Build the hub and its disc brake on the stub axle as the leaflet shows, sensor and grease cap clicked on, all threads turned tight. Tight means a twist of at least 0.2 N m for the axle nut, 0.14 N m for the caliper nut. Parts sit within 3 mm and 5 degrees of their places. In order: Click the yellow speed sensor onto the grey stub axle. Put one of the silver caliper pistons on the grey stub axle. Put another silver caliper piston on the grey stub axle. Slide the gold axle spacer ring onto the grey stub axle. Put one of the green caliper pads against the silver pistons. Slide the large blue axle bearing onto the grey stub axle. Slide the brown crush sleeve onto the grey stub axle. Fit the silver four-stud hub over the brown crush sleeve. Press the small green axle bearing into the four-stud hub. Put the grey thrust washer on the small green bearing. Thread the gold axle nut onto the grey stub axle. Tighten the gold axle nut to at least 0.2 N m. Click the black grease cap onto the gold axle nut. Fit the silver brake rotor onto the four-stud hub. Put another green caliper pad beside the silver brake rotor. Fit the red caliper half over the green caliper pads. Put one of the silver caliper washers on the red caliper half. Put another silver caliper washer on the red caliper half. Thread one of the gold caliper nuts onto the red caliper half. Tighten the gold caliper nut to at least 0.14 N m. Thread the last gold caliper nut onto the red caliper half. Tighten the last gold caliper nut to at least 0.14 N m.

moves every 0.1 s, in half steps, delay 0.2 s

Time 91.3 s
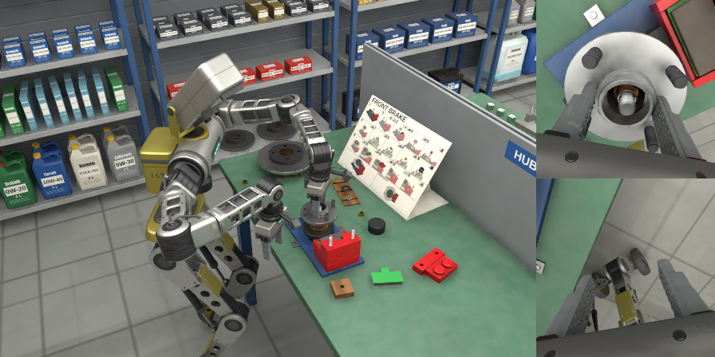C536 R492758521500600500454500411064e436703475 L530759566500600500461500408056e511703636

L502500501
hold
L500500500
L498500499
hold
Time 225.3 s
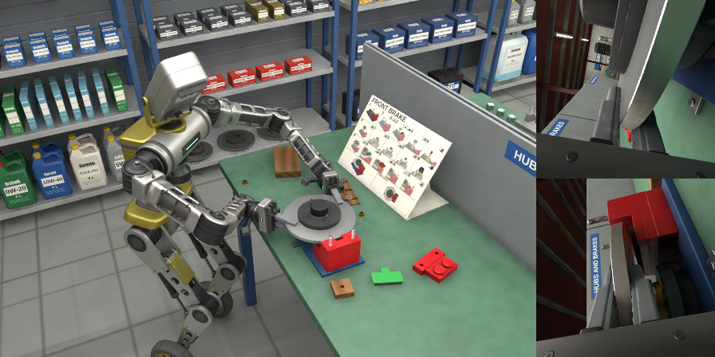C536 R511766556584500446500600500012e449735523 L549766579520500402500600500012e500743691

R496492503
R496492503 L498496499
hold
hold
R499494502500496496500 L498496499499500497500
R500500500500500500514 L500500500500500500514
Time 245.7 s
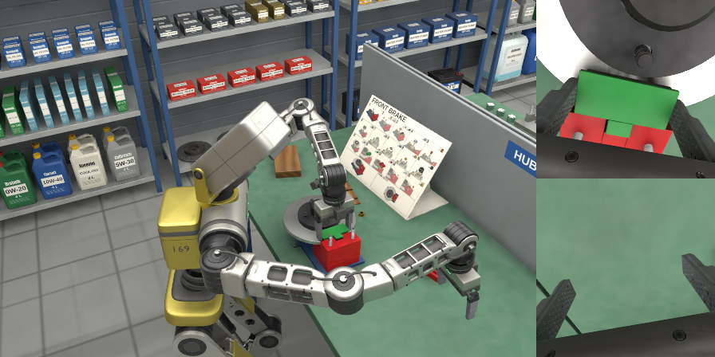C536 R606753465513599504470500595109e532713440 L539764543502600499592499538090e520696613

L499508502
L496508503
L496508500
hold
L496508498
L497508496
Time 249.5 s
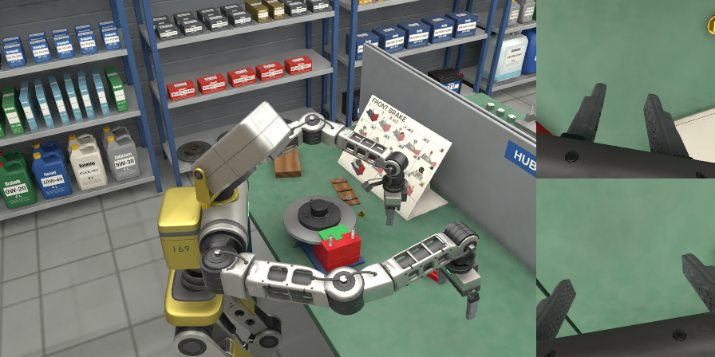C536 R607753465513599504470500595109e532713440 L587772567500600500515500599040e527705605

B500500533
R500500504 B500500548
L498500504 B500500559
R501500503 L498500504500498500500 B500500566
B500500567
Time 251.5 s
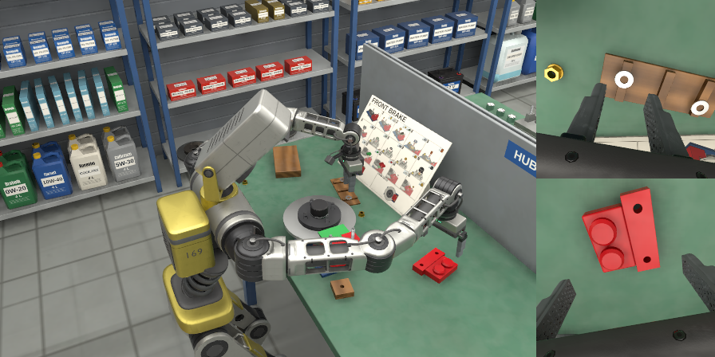C536 R616765526510599509437500578109e556718475 L560772614500600500479500598040e490705628

hold
R500500500
R500506500
R498530499
R496558498
R498572499
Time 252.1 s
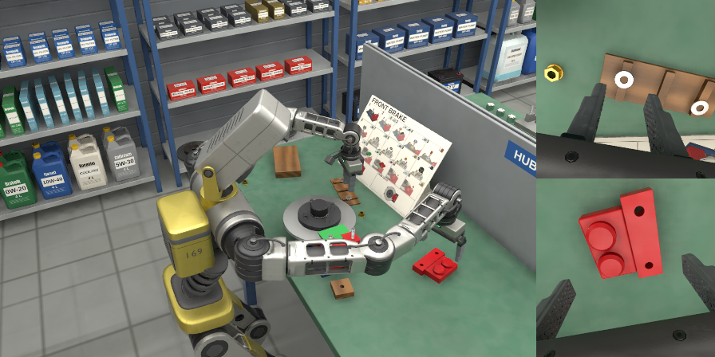C536 R617768526511599509437500578109e556721475 L560772614500600500479500598040e490705628

R500570500
R500554500
R500536500
R500518500
hold
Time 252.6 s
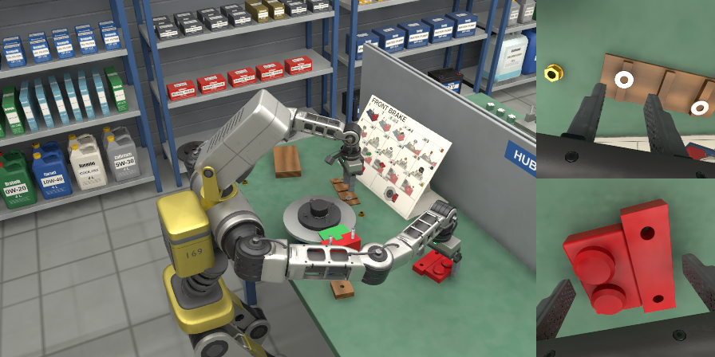C536 R616784526510599509437500578109e555729475 L560772614500600500479500598040e490705628

hold
R500498500500500500460
R500498500500500500460
R500500500500500500460
R500500500500500500490
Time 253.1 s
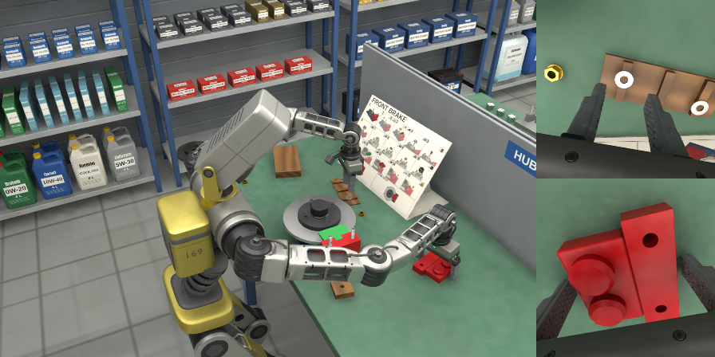C536 R616787526511599509437500578092e555730475 L560772614500600500479500598040e490705628

R500500500500500500490
R500500500500500500490
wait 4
R495474502500494500500e504482493
R486446502498484499500
R466430505496464500500
R445432511493442501500
R437440511491432500500
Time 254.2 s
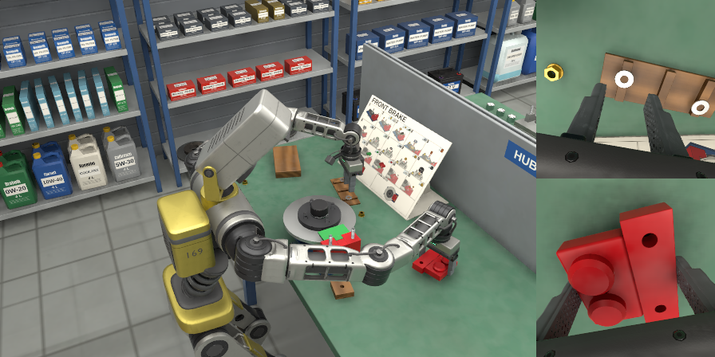C536 R615782526510599509433500574090e555727473 L561773614500600500479500598040e490705628

R435444510491430500500
R434446512492430503500e501474485
R434444512494430504500e500472487
R434444512494428504500e500474491
R435444510495428502500e499478493
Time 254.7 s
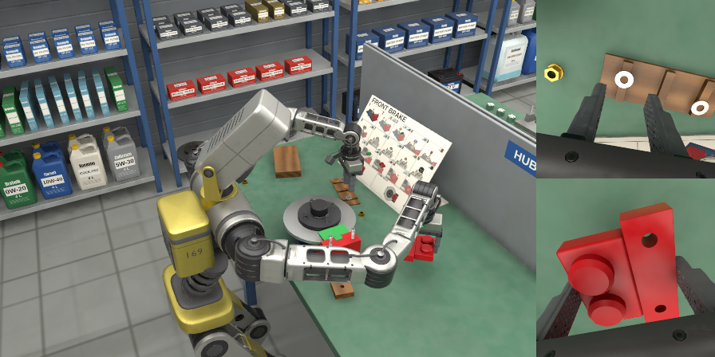C536 R600768528506600506405504530090e555721467 L560772614500600500479500598040e490705628

R434446512496428503500e501480498
R434446512496430504500e499476502
R434448512496430504500e498464504
R434456512497430505500e497462501
R435466510499430506500e496460496
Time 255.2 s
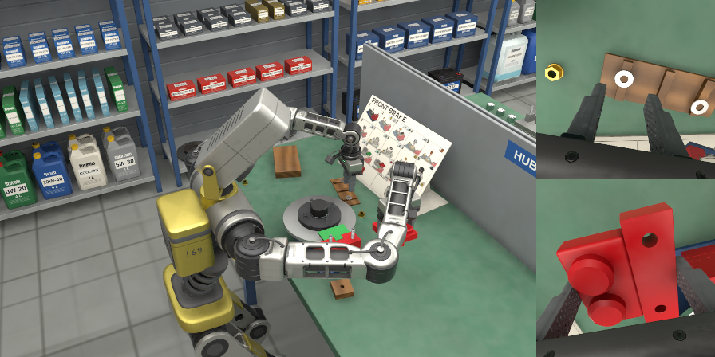C536 R581753531500600502409501458090e555715465 L560772614500600500479500598040e490705628

R435480510499430506500e497472501
R435492510499430506500e499490506
R436498513501430507500e498486504
R435500510501430507500e498484508
R435498510503430508500e500494509
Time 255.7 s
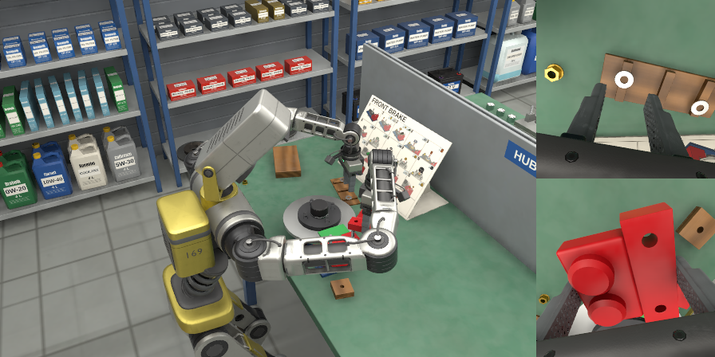C536 R563747534494600498455496411090e555708466 L560772614500600500479500598040e490705628

R434500512503430508500e502504514
R438500512503434508500e503508517
R448500510503444508500e502506519
R461498507504458506500e500496509
R479498503503478504500e498488504
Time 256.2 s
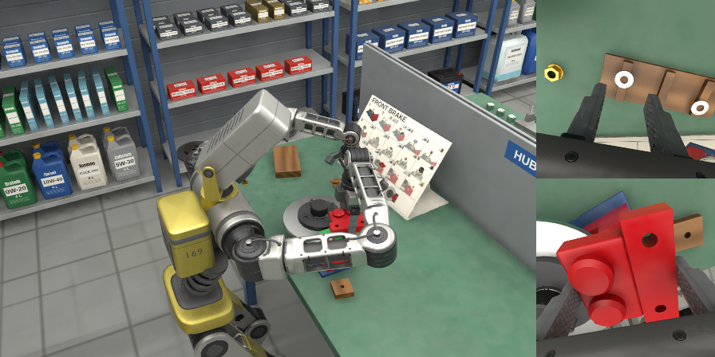C536 R546748537490599495519497402090e555707469 L560772614500600500479500598040e490705628

hold
hold
hold
R500504500
R500510500
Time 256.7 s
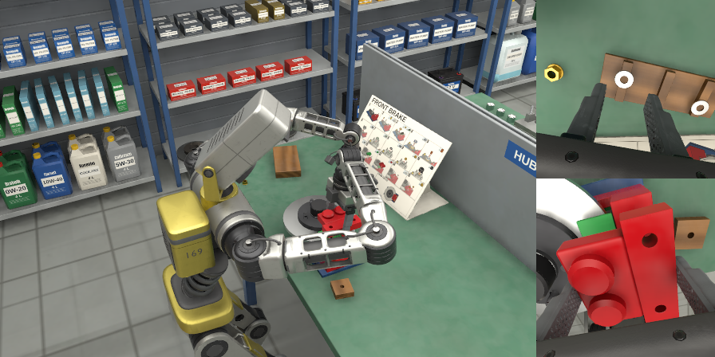C536 R540748538488599494538499407090e555706470 L560772614500600500479500598040e490705628

R500514500
R500512500
R500508500
hold
hold
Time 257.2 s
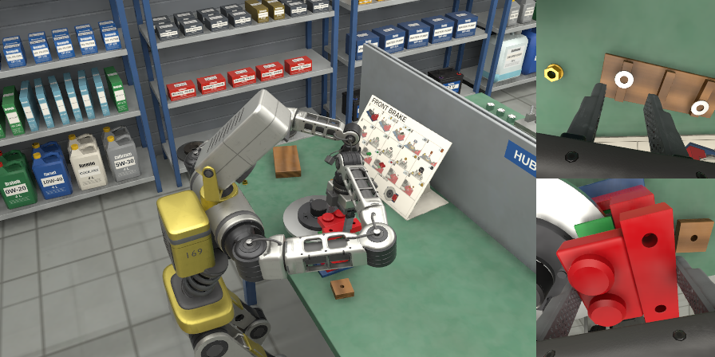C536 R540751538488599494537499407090e555708470 L560772614500600500479500598040e490705628

hold
R500520500
R500542500
R500544500
R500528500
R498512499
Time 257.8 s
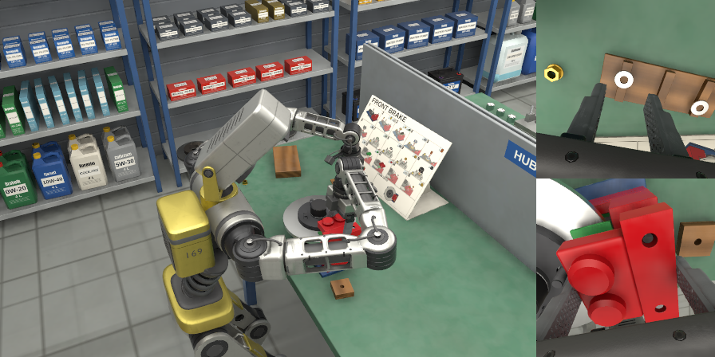C536 R540757538488599494537499407090e555711470 L560772614500600500479500598040e490705628

hold
hold
hold
R500502500500500500510
hold
R500502500
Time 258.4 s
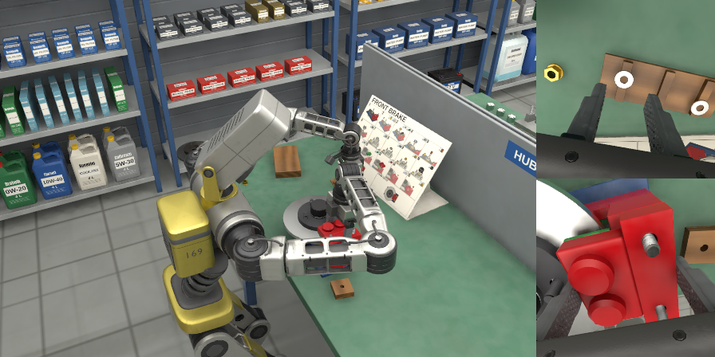C536 R540761538488599494537499407090e555713469 L560772614500600500479500598040e490705628

hold
R500486500 L500510500
R500460500 L501530498
R504438488 L499544497
R510428462501500498500e493460465 L501544498
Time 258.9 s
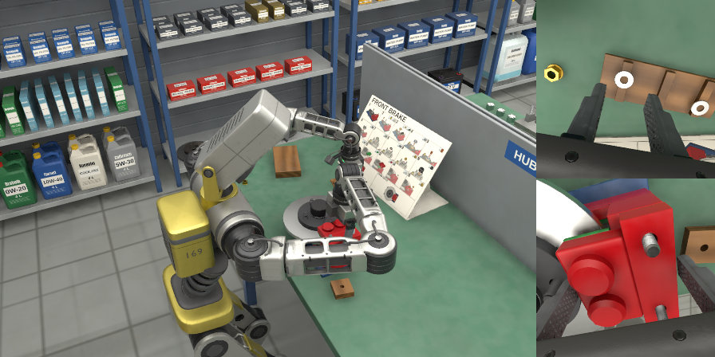C536 R540760538488599494537499407100e555713470 L560773614500600500479500598040e490706628

R518442433502500496500 L501536498
R524474407503500495500 L500528500
R527502391500500496500 L500518500
R529512387500500496500
R528518389503500495500 L500500500500500500460
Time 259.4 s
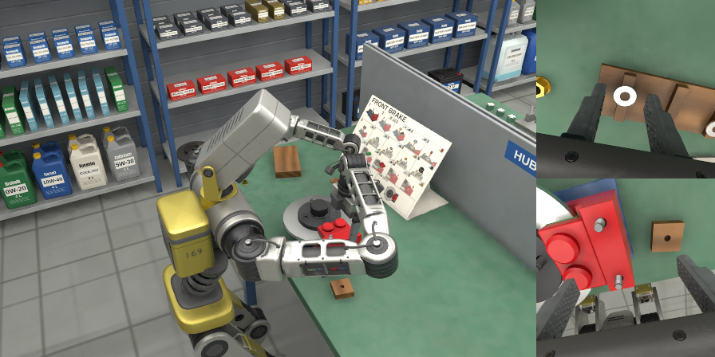C536 R544746525490599496537500407100e553707456 L560783614500600500479500598040e492711628

R529522392503500495500e443518394 L500500500
R529526392501500494500e435518401
R529526392501500494500e427516408
R526526393500500496500
R527524395503500495500
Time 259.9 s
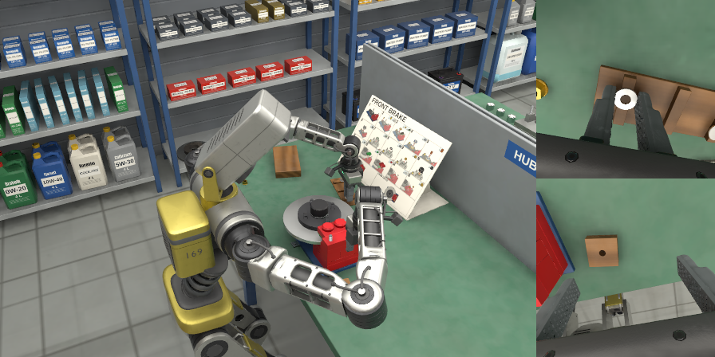C536 R551750498495600498537500407100e540713427 L560784614500600500479500598021e492711628

R525520410
R518514433500500496500
R511510461
hold
R502500496
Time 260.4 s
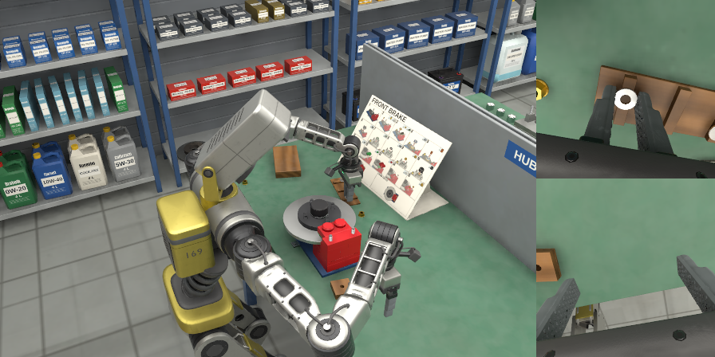C536 R558757469500600500537500407100e521716410 L560784614500600500479500598021e492711628

hold
hold
L499474493
L498446481
L494432448500502500500
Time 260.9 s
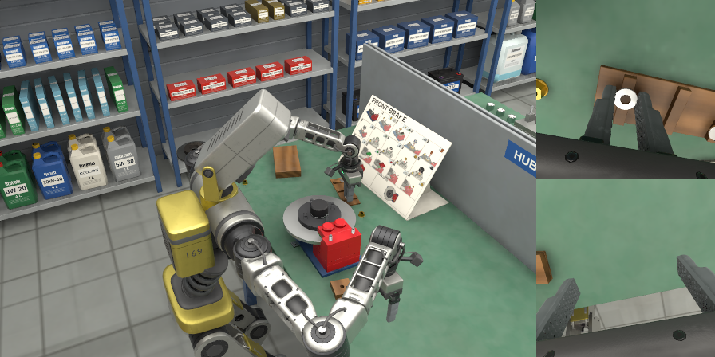C536 R559758467500600500537500407100e519716409 L560784614500600500479500598021e492711628

L492434418500504500500
L489438401
L487442395499502502500
L487448391499504502500
L488454389500504500500e522464455
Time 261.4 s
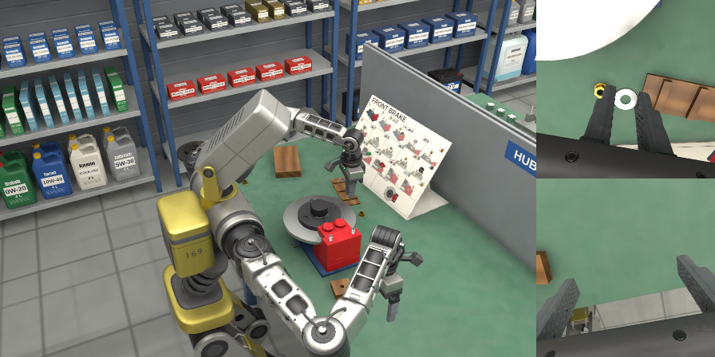C536 R559757467500600500537500407100e519716409 L558767595501600500481500598021e492702625

L488458389500504500500e523466449
L487460386e526472444
L488462385498504499500e526476439
L487464386
L488464389500504500500
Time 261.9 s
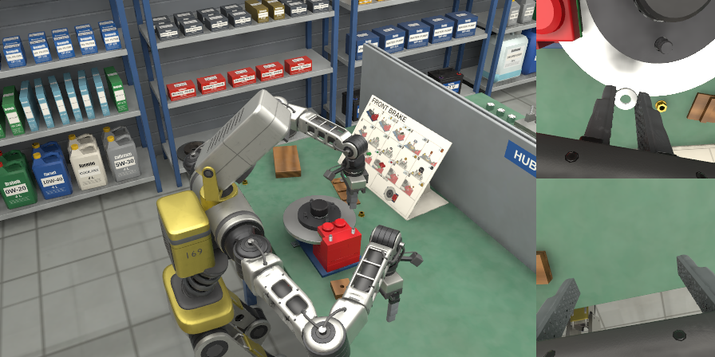C536 R559757467500600500537499407100e519716409 L555755565500600500484500599021e499693612

L489468396
L491474415498502499500
L494482441497502501500
L496490471
hold
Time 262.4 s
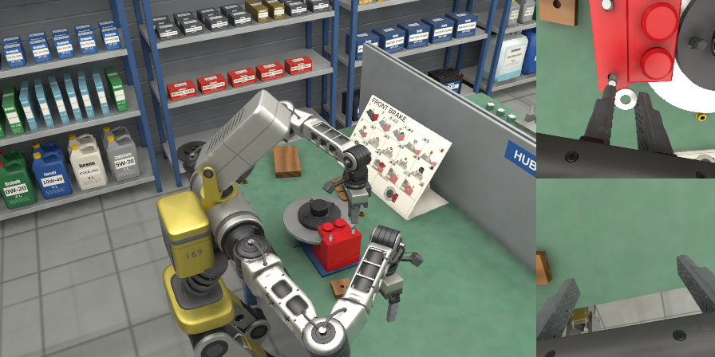C536 R559757467500600500537500407100e519716409 L552747539501600500487500599021e505688594

L500500500
hold
L500504500
L500520500
L502536501
L502538501
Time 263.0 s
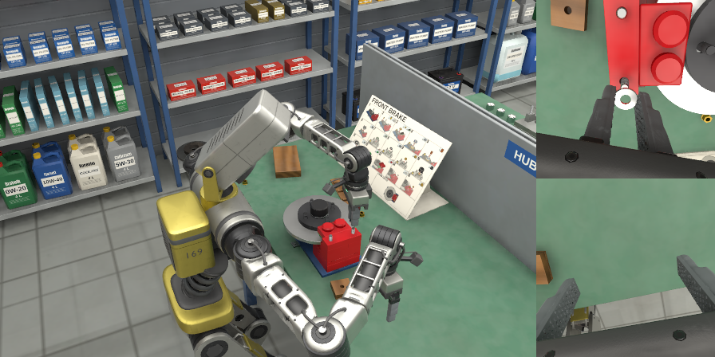C536 R559757467500600500537500407100e519716409 L552746536500600499487501599021e505688591

L500528500501500498500
L500514500
hold
L500500500
hold
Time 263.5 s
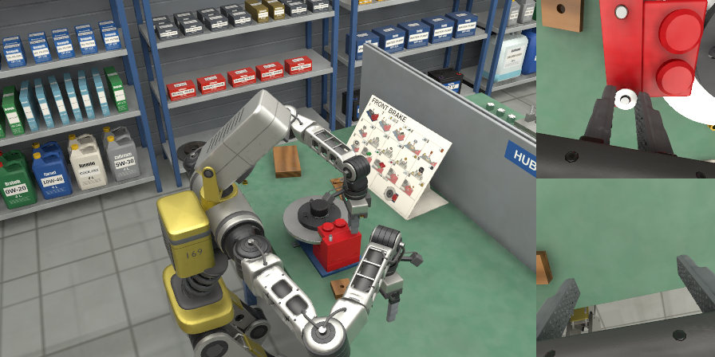C536 R559757467500600500537500407100e519716409 L552753536501600500487500599021e506691592

L500502500
L500512500
L500520500
L500516500
hold
hold
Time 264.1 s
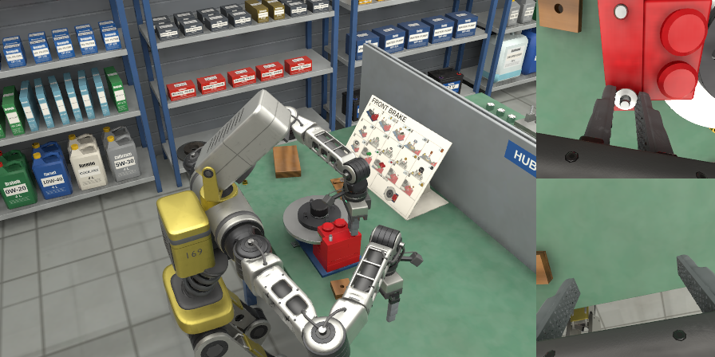C536 R559757467500600500537500407100e519716409 L552756536501600500487500599021e507692592

L500502500500500500511
hold
hold
hold
L500488504
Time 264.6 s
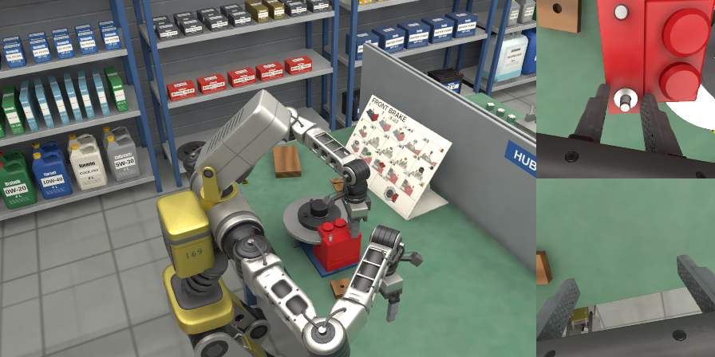C536 R559757467500600500537500407100e519716409 L552756536501600500487500599032e507692592

L500462509
L503454535
L506472574500498500500
L507496604499498502508
L508516614499498502500
L508528615500498500500
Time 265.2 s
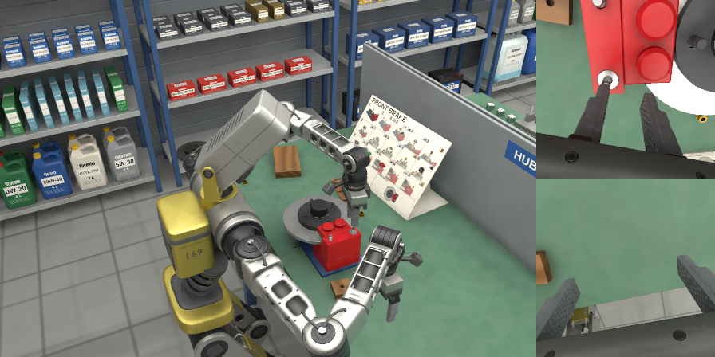C536 R559757467500600500537500407100e519716409 L552749541501600500487500599032e504689598

L508530615502496501500
L508530615e468516560
L508530615500498500500e466514555
L508530615500498500500
L508528615500496500500
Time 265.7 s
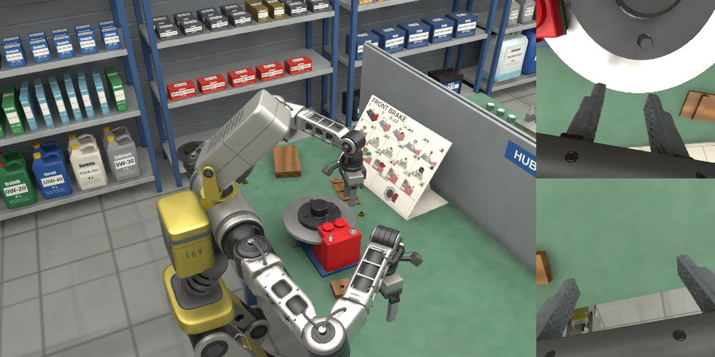C536 R559757467500600500537500407100e519716409 L554755572500600500484500599040e496694617

L508528614
L508528614503498499500
L508530615503498499500
L508530615500496500500
L508528615
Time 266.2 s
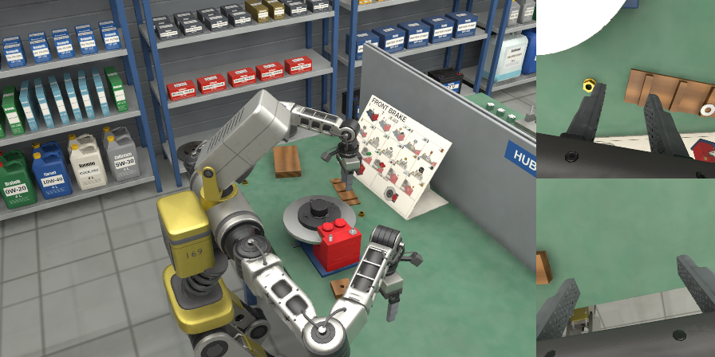C536 R559757467500600500537500407100e519716409 L557763606500600500482500598040e488700628

L508528611500498500500
L507524595502498501500
L507518571
L506510543
hold
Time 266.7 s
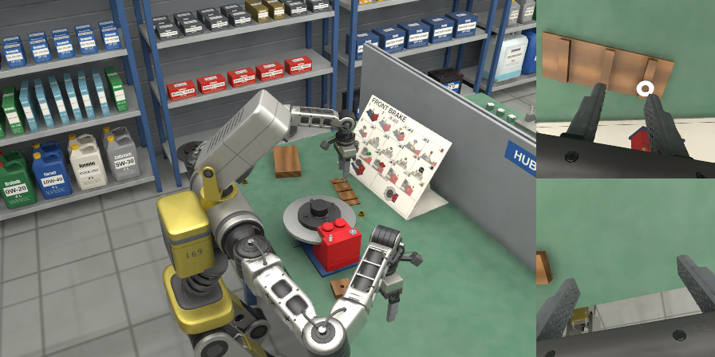C536 R559757467500600500537500407100e519716409 L558771636500600499479501598040e487708632

L501500503
hold
hold
hold
L499520497
L499540497
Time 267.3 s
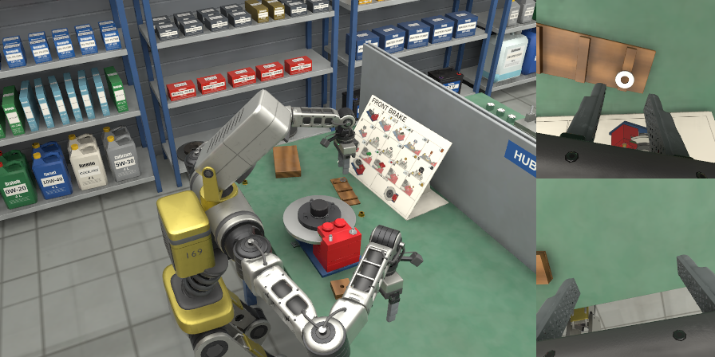C536 R559757467500600500537500407100e519716409 L559772642500600500480500598040e488710631

L500548500500498500500
L500540500
L500532500
L500524500
hold
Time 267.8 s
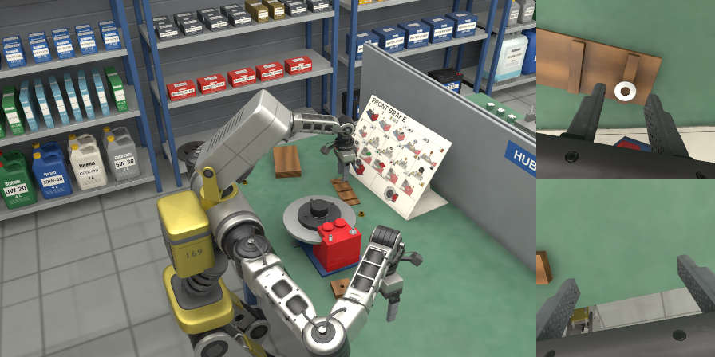C536 R559757467500600500537500407100e519716409 L559780642500600500479500598040e489714631

L500504500
hold
L500500500500500500460
hold
hold
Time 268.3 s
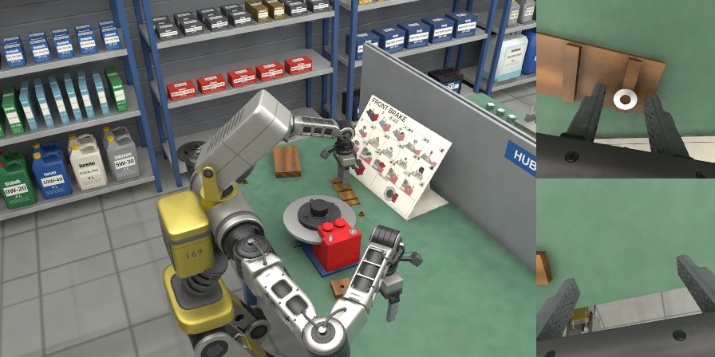C536 R559757467500600500537500407100e519716409 L559784641500600500479500598040e489716631

hold
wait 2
L499472488
L494446472
L486438437500502500500e479450512
L478446404e478446509
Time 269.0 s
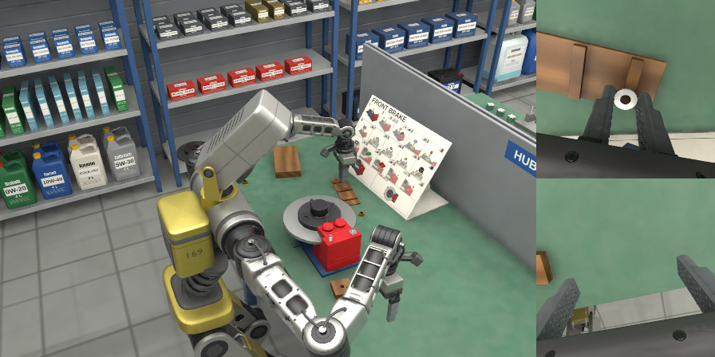C536 R559757467500600500537500407100e519716409 L559780640500600500479500598023e488714631

L475452385500502500500e485454504
L472454381500502500500
L474454382497504501500
R500500500 L475452380
L475454380499502502500
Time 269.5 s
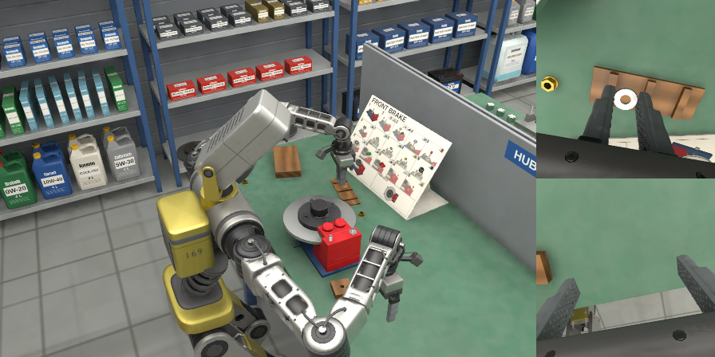C536 R559758467500600500537500407100e519716409 L552766613501600501481499598023e484702633

L474454382
L474456382500502500500
L475460380500504500500e528462453
L475466378e531466446
L474470378499502502500e532470440
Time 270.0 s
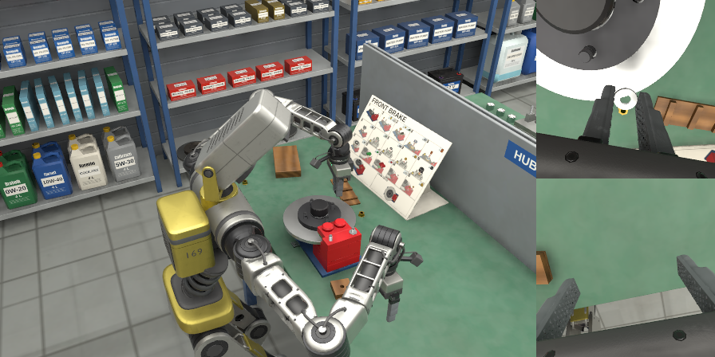C536 R559758467500600500537499407100e519716409 L546754581501600501483499599023e488693626

L472478377497504501500e533474434
L473484375
L475486376500502500500
L475486383500502500500
L480490405
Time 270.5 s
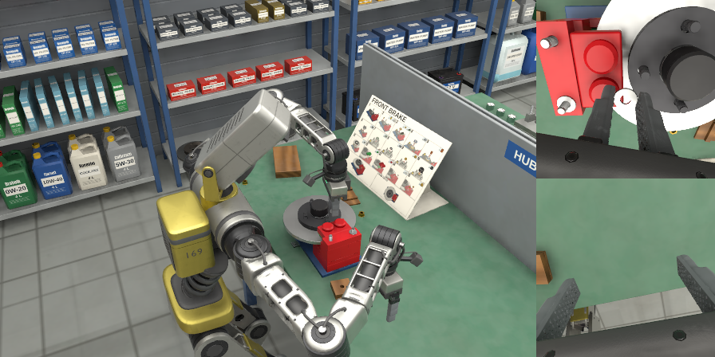C536 R559758467500600499537499407100e519716409 L538748547500600500486500599023e497685608

L485492435498502499500
L492496467
hold
L500500500
hold
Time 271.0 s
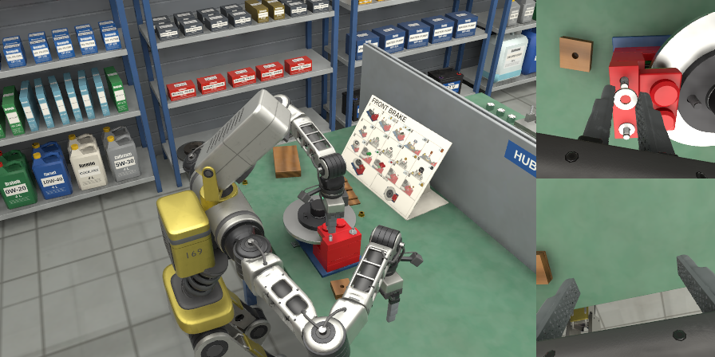C536 R559758467500600500537500407100e519716409 L534745529500600500487500599023e502682592

L500504500
L500522500
L502538501
L502536501
L500526500
L498514499
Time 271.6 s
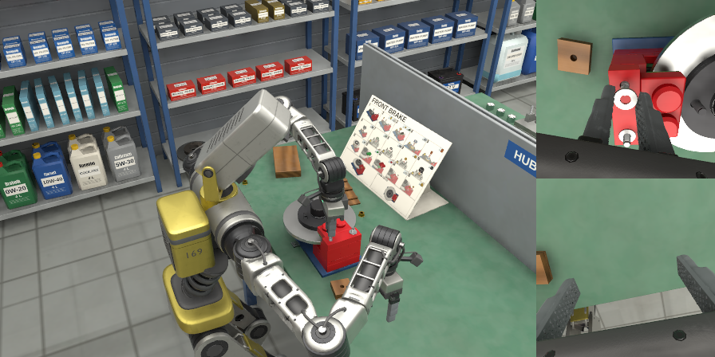C536 R559758467500600500537500407100e519716409 L534750528500600500487500599023e503684592

L500506500
hold
hold
L500510500
L500520500
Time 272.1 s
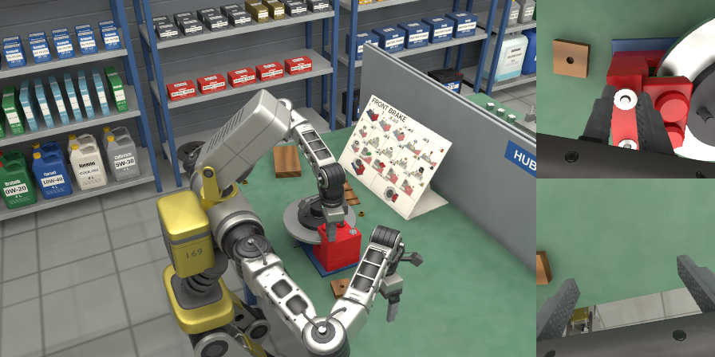C536 R559758467500600500537500407100e519716409 L535753528500600500487500599023e504685592

L500518500
hold
hold
L500500500500500500510
hold
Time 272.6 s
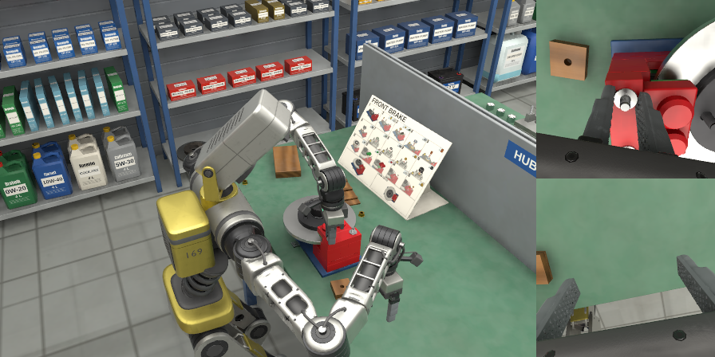C536 R559758467500600500537500407100e519716409 L535756528500600500487500599023e504687592

L500496500
L504470506
L513448520
L532458558500498500500
L550482592499496502505
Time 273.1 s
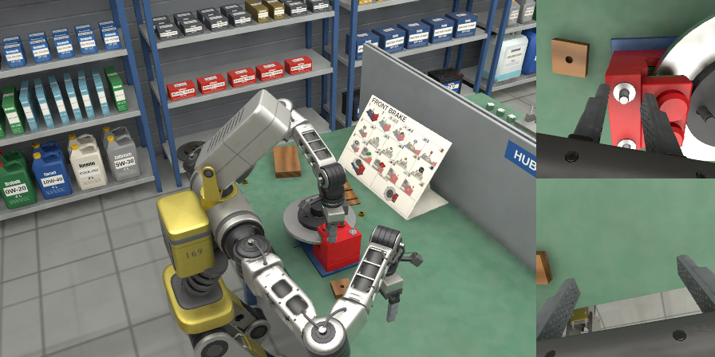C536 R559758467500600500537500407100e519716409 L535752529500600500487500599033e504686593

L561506611499494502500
L562522613500494500500
L560534612
L559542610503496499500
L557550606503494499500
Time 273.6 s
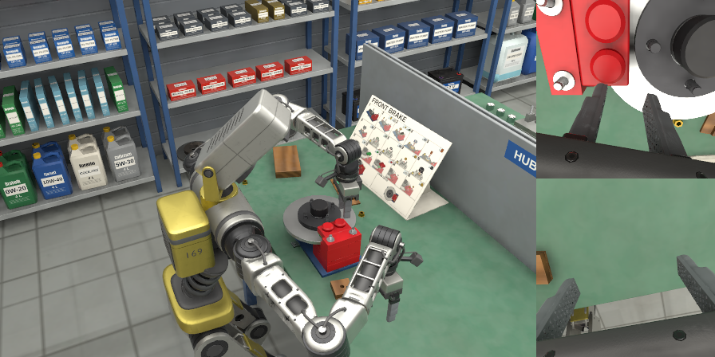C536 R559758467500600500537500407100e519716409 L549751555500600499483501599038e500688606

L556558604500494500500
L554564598500496500500
L551566590501496498500
L541556571501496498500
L527540549
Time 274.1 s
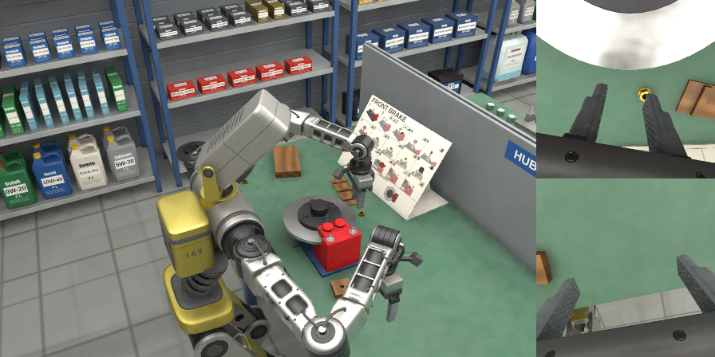C536 R559758467500600500537500407100e519716409 L564766583499600500479500598038e500700614

L514520525
hold
L501500498
hold
hold
